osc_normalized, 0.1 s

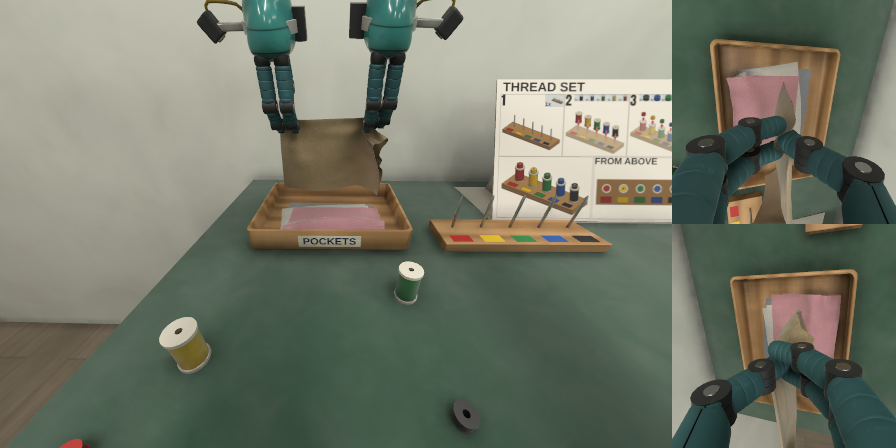R 586 -35 208, 28 2 -96, -96 -5 -28, 0, tips 0 -4 145, 12 -4 145, -12 4 148. L 581 102 206, 28 0 -96, 96 5 27, 0, tips 0 4 142, 12 -6 145, -12 -7 145. Base. Head 3 32. Camera 198 5 258, 85 5 -53, 5 -100 0

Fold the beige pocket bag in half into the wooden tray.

[0.051, 0.013, -0.009, 0.000, -0.018, -0.001, 1.00, 0.000, 0.000, 0.000, 0.000, 0.000, 0.000, 0.000, 0.000, 0.000, 0.055, 0.011, -0.012, 0.001, -0.021, -0.001, 1.00, 0.000, 0.000, 0.000, 0.000, 0.000, 0.000, 0.000, 0.000, 0.000, 0.000, 0.000, 0.000, 0.000, 0.000]
